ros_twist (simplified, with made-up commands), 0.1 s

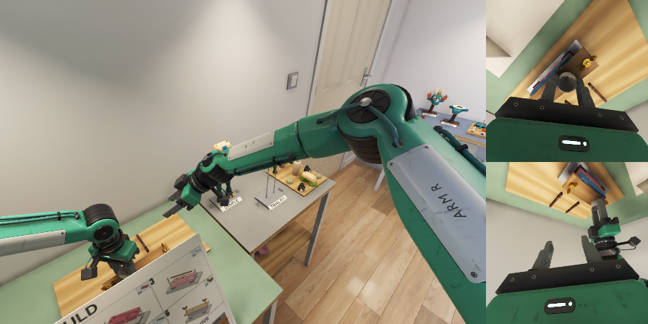R 627 204 997, 1 74 -67, -100 0 0, 56. L 513 336 847, -1 0 -100, 20 98 -1, 37. Base. Camera 144 0 1485, 82 -2 -57, -3 -100 0

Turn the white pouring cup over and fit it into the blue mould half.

right_twist: {linear: {x: 0.000, y: 0.000, z: 0.000}, angular: {x: 0.00, y: 0.00, z: 0.00}}
right_gripper: {position: 0.056}
left_twist: {linear: {x: 0.000, y: 0.000, z: 0.000}, angular: {x: 0.00, y: 0.00, z: 0.00}}
left_gripper: {position: 0.052}
cmd_vel: {linear: {x: 0.000, y: 0.000}, angular: {z: 0.00}}
